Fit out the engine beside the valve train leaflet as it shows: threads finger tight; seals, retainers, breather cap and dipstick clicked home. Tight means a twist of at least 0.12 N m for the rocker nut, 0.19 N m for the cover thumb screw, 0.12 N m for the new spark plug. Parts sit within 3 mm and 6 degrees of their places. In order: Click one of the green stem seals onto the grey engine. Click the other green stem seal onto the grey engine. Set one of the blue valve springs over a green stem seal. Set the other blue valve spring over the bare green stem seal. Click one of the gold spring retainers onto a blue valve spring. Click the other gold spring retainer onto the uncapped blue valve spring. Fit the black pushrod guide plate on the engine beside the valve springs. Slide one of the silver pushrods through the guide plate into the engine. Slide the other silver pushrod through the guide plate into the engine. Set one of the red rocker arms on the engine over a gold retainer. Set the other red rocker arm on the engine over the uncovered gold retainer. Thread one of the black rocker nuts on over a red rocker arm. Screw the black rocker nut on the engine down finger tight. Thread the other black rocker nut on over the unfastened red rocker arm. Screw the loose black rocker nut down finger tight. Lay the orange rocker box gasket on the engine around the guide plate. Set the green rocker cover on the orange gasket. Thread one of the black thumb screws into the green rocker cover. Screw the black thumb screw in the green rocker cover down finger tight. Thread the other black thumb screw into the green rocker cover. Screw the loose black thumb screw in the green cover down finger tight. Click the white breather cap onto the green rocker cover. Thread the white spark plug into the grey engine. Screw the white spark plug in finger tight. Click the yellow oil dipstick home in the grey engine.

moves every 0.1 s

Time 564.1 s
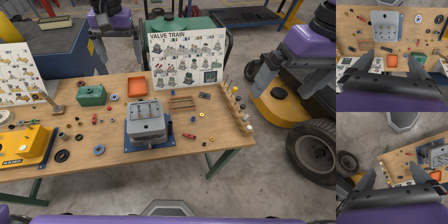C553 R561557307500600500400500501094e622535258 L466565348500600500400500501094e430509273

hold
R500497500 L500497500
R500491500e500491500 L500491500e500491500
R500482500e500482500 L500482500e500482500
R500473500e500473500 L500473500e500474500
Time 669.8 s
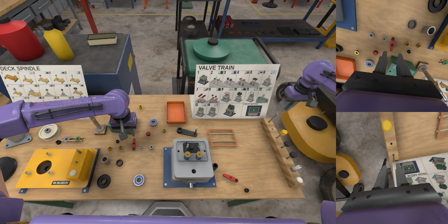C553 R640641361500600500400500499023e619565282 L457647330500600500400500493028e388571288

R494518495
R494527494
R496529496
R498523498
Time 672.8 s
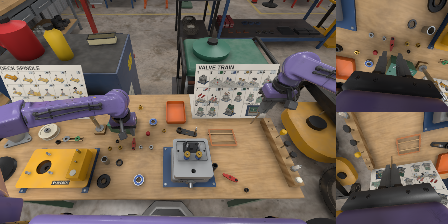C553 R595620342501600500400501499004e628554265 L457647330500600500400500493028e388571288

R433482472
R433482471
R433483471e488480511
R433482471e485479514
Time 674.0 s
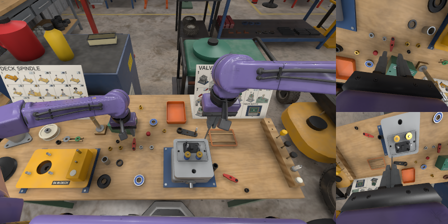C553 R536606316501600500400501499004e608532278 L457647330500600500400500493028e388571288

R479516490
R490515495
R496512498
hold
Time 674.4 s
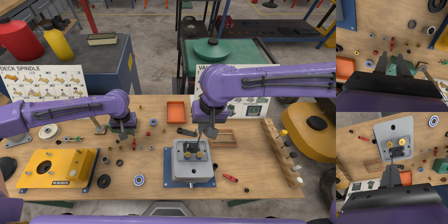C553 R530611313500600500400500499004e604531281 L457647329500600500400500493028e388570288

R500504500
hold
hold
R500500500
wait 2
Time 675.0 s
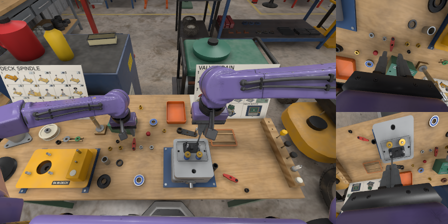C553 R530612313500600500400500499004e604532282 L457647330500600500400500493028e388570288

R499501500
R498502500
R499505500
R499506500
R500508500
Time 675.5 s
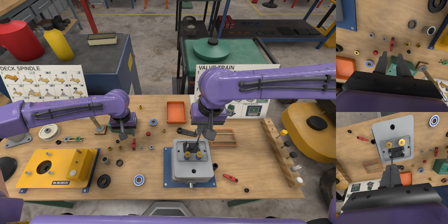C553 R530613313500600500400500499004e603532282 L457647330500600500400500493028e388570288

R500507499
R500505499
hold
hold
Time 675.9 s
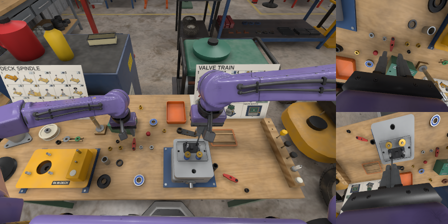C553 R530615313500600500400500499004e603532283 L457647330500600500400500493028e388570288

hold
R500510500
R500521500e500511509
R500533500
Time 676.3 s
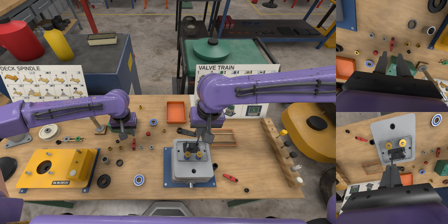C553 R530618313500600500400500499004e603533284 L457647330500600500400500493028e388571288

R500538500
R500539500
R500536499e497516513
R500527499
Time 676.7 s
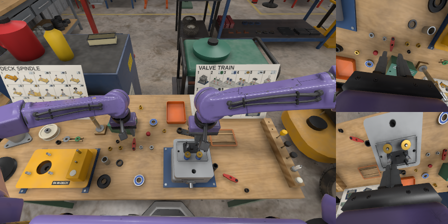C553 R530630313500600500400500499004e601538288 L457647329500600500400500493028e388571288

R500518499
R500510500
R500506500
R500503500
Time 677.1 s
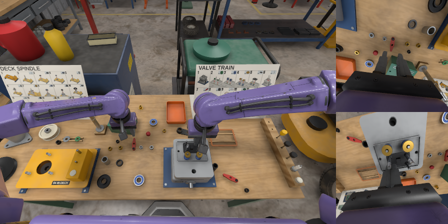C553 R530634313500600500400500499004e601541290 L457647330500600500400500493028e388571288

hold
hold
R500501500500500500511
hold
R500499500
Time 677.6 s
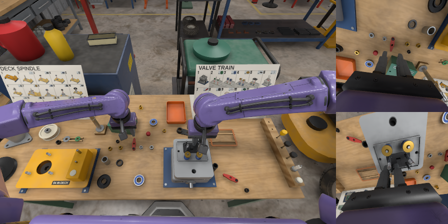C553 R530634313500600500400500499015e601541290 L457647329500600500400500493028e388571288

R500492500
R500483500
R500471500
R500463499e507486486
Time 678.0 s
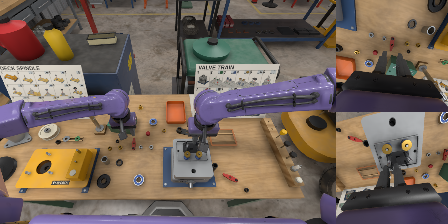C553 R530630313500600500400500499015e601539289 L457647329500600500400500493028e388571288

R500464499
R500470499
R500482500
hold
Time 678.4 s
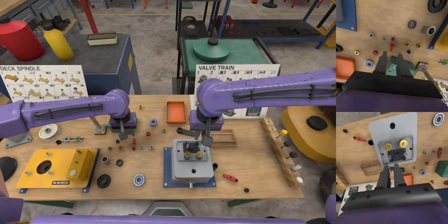C553 R530620313500600500400500499015e603535285 L457647330500600500400500493028e388571288

hold
R500499500
hold
hold
hold
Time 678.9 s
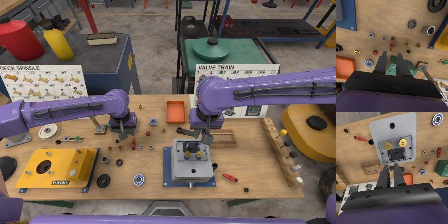C553 R530619313500600500400500499015e603535285 L457647330500600500400500493028e388570288

B499500500
B490500500
B476500500
B464500500
